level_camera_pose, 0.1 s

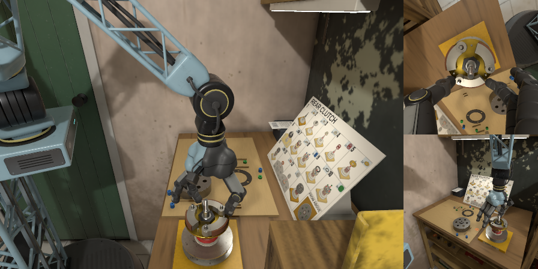R 13 433 467, 1 100 0, -87 0 50, 65, tips 0 -46 176, 30 94 176, 0 43 178, -30 95 176. Camera 570, -2 46 89, 100 4 0
R503608367501600500413500550065t500500500i500500500m500500500r500500500

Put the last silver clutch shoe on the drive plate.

R503608367501600500413501550066t500499500m500501500
